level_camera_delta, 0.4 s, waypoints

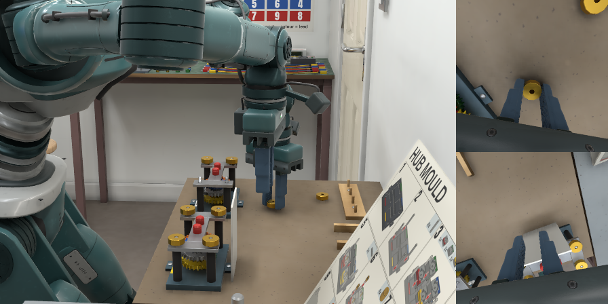R 55 335 970, 0 100 0, -23 0 -97, 21. L 88 467 1237, 1 100 0, 71 0 -70, 23. Base. Camera 485, 0 28 96, 100 1 0

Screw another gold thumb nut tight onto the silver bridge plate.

R500500500 L481450493500478500477 B500500500
